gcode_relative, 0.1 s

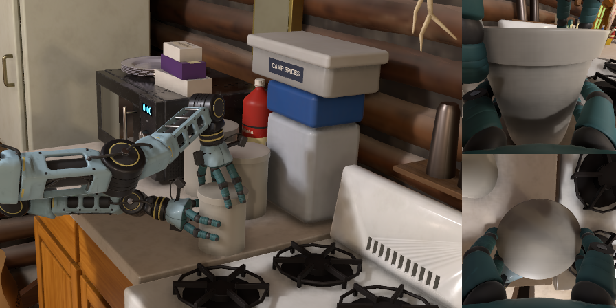R 654 -135 1051, 18 -5 -98, 0 -100 5, 112, tips 21 -66 129, 19 68 130, -19 66 130, -19 -64 131. L 652 -135 978, 74 -66 -11, -67 -75 0, 110, tips 19 60 131, 19 -66 130, -19 -66 130, -19 60 132. Camera -156 -1532 1676, 49 82 -31, 86 -50 3

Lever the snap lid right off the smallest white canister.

T1 G91 G1 X0.0 Y-0.4 Z1.1 A1.4 B0.1 C-0.1 S103.9
T2 G91 G1 X0.0 Y0.0 Z0.0 A0.0 B0.0 C0.0 S95.2
